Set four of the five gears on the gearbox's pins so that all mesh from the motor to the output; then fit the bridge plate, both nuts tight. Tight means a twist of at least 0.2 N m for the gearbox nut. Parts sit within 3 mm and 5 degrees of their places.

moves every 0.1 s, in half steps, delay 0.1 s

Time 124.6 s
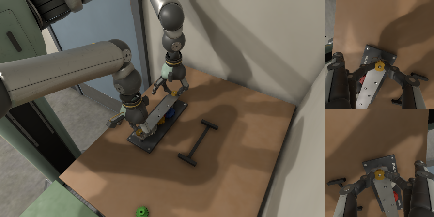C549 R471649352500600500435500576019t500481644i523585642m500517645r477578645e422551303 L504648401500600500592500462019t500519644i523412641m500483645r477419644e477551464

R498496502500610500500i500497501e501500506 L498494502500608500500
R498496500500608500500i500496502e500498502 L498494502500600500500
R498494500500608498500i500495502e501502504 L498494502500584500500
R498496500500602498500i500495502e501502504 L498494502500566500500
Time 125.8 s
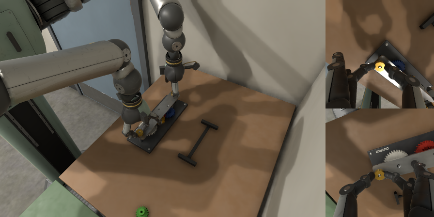C549 R471649352500600500572500569019t500480644i523578645m500517645r477578645e422551304 L504648401500600499509499400019t500519644i523412641m500483645r477422645e477549463

R498496500500504500500 L498494502500504498500
R498496500500514500500 L498494502502516498500
R498496500500524500500 L498494502502524500500
R498496498500528498500 L498496502500526500500e501492496
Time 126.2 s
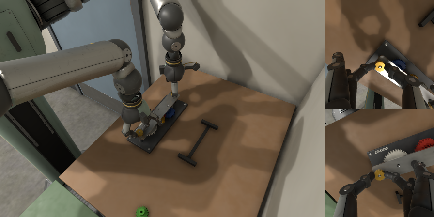C549 R471649352499600500577501564019t500481644i523578645m500517645r477578645e422551304 L504648401500600500501500400019t500519644i523412641m500483645r477422645e477549463

R498496498500524498500 L498496502500524500500
hold
R498496498500504500500 L498496502500504500500
hold
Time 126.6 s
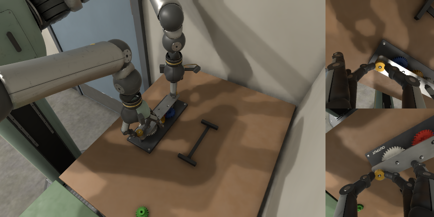C549 R471649352500600500585500553019t500481644i523578645m500517645r477578645e422553303 L505648401500600500488500401019t500520644i523412641m500483645r477422645e477547462

hold
R498496500500512500500e501492508 L496494501500512500500
R498496498500524500500e501486510 L496494501500524500500
R498496498500528500500 L496496501500528500500
R498496500500526500500 L496496501500526500500
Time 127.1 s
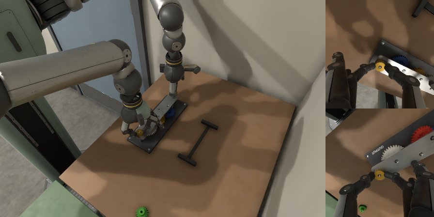C549 R472649352500600500589500545018t500481644i523578645m500517645r477578645e422551304 L505648401500600500479500402019t500520644i523412641m500483645r477422645e477547463

R498496500500518500500 L496494501500516500500
hold
L498496502500502498500
hold
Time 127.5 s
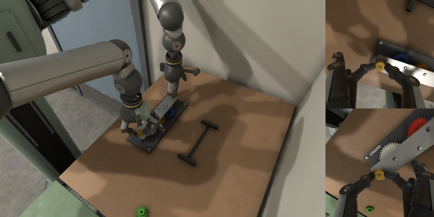C549 R472649352499600500594500534018t500480644i523578645m500517645r477578645e422552303 L504648401500600500468500405019t500519644i523412641m500483645r477422645e477547463

hold
R496496499500512500500 L498496502500512500500
R496496499500524500500 L498496502502524500500
R496496499500530500500 L498494502502528500500
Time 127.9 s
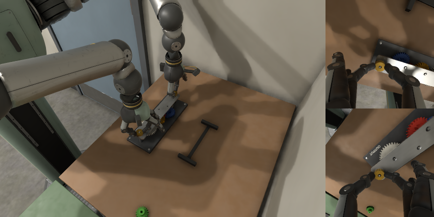C549 R472649352500600500595500532018t500481644i523578645m500517645r477578645e422552303 L505648401500600499465500406019t500520644i523412641m500483645r477422645e477547463

R496496501500528500500e501502504 L496496501500528500500
R496496501500518500500 L495496503500518500500
hold
hold
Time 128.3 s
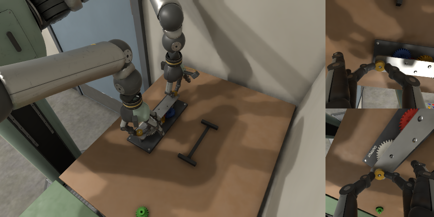C549 R472649352500600500599500514018t500481644i523578645m500517645r477578645e422553303 L505648401500600500449500414019t500520644i523412641m500483645r477422645e477547462

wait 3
R496494501
hold
hold
R498494502500514500500 L498496502500514500500
R498494502500524500500e501498506 L498496502500524500500
R496494501500528500500e501486510 L495496503500528500500
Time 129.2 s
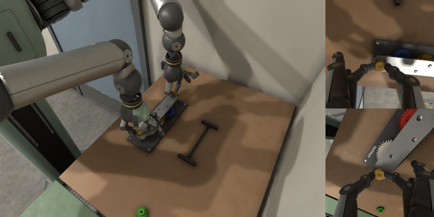C549 R472649352499600500599501511018t500481644i523578645m500517645r477578645e422553303 L505648401500600500446500416019t500520644i523412641m500483645r477422645e477547462

R496494501500528500500 L495496503500528500500
R496496499498520500500 L493496505502518500500
R497496495 L493496505502508500500
hold
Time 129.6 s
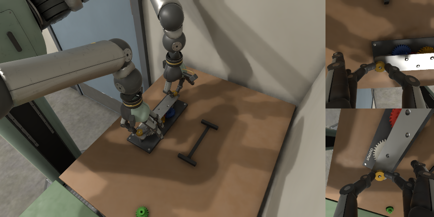C549 R472649353499600500600501494018t500481644i523578645m500517645r477578645e422552304 L505648400501600500432500426018t500520644i523412641m500484645r477422645e477546462

hold
R497496495500512498500 L493496507500512500500
R497496493500524498500 L491496509502524502500
R495496491500530500500 L491496509502528502500
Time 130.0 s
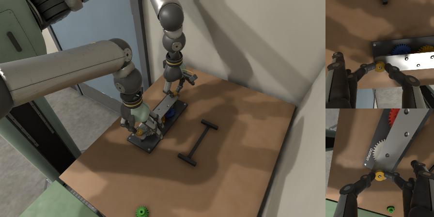C549 R472648353500600500600500490018t500481644i523578645m500517645r477578645e422552303 L505648400501600499429500429018t500520644i523412641m500484645r477422645e477547462

R496496489498528500500 L490496511502526500500
R496496489498518500500 L493496509500518500500
hold
hold
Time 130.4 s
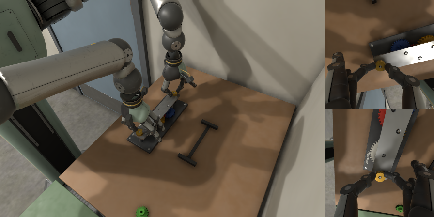C549 R472648354500600501597500474017t500482643i523578645m500517645r477578645e422554303 L505647401501600499418500442019t500520644i523412641m500484645r477422645e477546463

L495498507502512500500
L495498507502524500500
L495498507502528500500
L495498505502526500500
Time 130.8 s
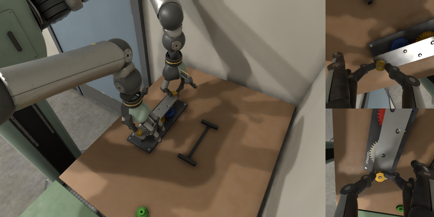C549 R472648354500600501596500473017t500482643i523578645m500517645r477578645e422554303 L505648401500600499413500450019t500520644i523412641m500484645r477422645e477546463

R494496485 L498496502502516500500e502506498
hold
hold
Lt500468483m500542473
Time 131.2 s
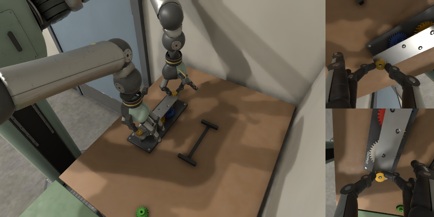C549 R472648354500600501596500473016t500483643i523578645m500517645r477578645e422554302 L504648401500600500408500461018t500520644i523412641m500485645r477422645e477547463

Lt500475488m500533481
Lt500491497i500499500m500513495
Lt500501500m500501500
Lm500499500
L496498499
Lt500500499i500501501m500499500
Lt500502500i500502502m500498500
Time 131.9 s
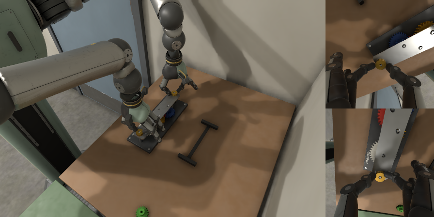C549 R472648354500600501596500473016t500483643i523578645m500517645r477578645e422554302 L504647402500600500408500461023t500523645i523412640m500483646r477422645e477547463

Lt500503500i500501501m500497500
Lt500503500
Lt500502500i500499499
Lt500501500i500493495m500497500r500488494
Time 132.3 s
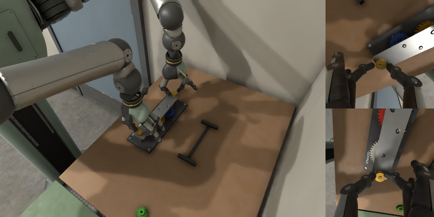C549 R472648354500600501596500473016t500483643i523578645m500517645r477578645e422554302 L504648402500600500408500461028t500525645i523412641m500480646r477422645e477547463

Li500494496r500482489
Li500487490m500497501r500482489
Li500490492r500486490
L496496497500494500500i500494495m500498501r500491493
